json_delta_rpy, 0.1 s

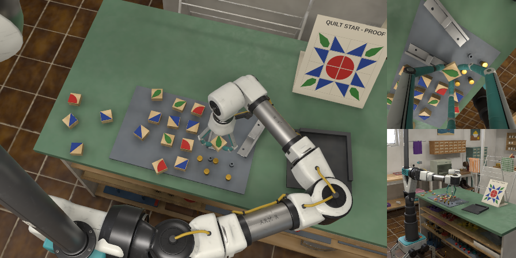R 443 -236 82, 0 1 -100, -100 2 0, 42, tips 0 -28 199, 22 13 199, -25 14 199. Base. Camera -72 -283 1333, 39 10 -91, 25 -97 0

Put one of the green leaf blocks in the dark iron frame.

{"arm": {"position": {"x": 7.9, "y": -22.8, "z": -0.3}, "rotation": {"roll": 0.0, "pitch": -0.1, "yaw": -2.7}, "grip": 0.15}}
